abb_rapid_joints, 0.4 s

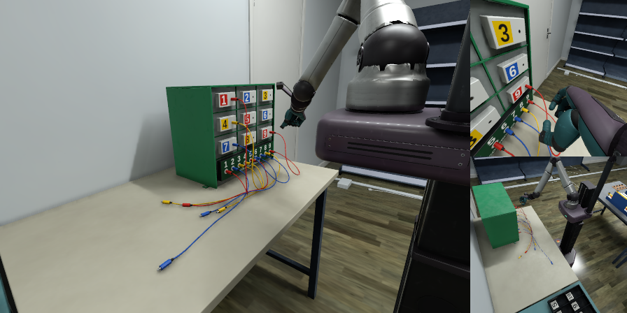R joints 68 49 33 117 33 -38 1, 464 -340 224, 51 2 -86, 10 -99 4, 11, tips 17 28 106, 17 66 108, 6 43 74, -10 40 66, -22 39 59. Torso joints 865. Base. Camera -9 576 418, 61 -73 -31, -77 -63 -3
MoveAbsJ [68.4,48.7,32.9,117.1,33.1,-38.2,0.7], vmax, fine, tool0;
g_MoveTo 11.5;
Set_thumb [17.2,28.3,106.3];
Set_index [17.4,65.9,107.5];
Set_middle [6.5,43.5,73.8];
Set_ring [-9.7,40.0,66.2];
Set_little [-21.5,39.3,59.3];
Set_torso [865.5];
Set_base [0.0,0.0,0.0];

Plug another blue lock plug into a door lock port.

MoveAbsJ [61.0,47.9,39.6,131.5,29.3,-49.1,4.3], vmax, fine, tool0;
Set_thumb [17.2,28.2,106.3];
Set_index [17.3,66.1,107.2];
Set_middle [6.5,43.6,73.9];
Set_ring [-9.7,40.0,66.3];
Set_little [-21.3,39.1,59.7];
Set_base [0.2,0.0,0.0];
